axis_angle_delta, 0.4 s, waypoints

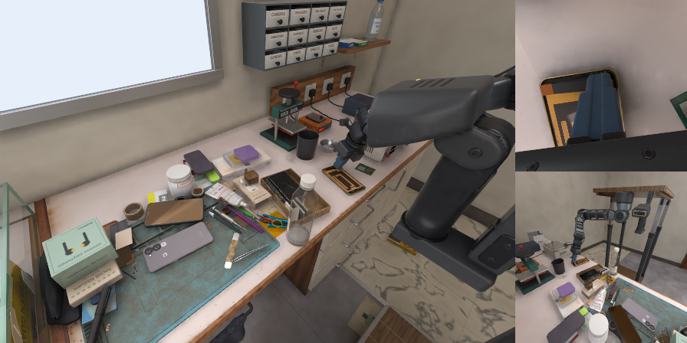R 746 -179 25, 31 -8 -95, -24 -97 0, 0. Camera 415 495 540, 60 -51 -62, -64 -77 1

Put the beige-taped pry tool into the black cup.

position: 1.8 4.3 7.5; rotation: 0.32 0.47 -0.82 5.7; gripper: 1.1
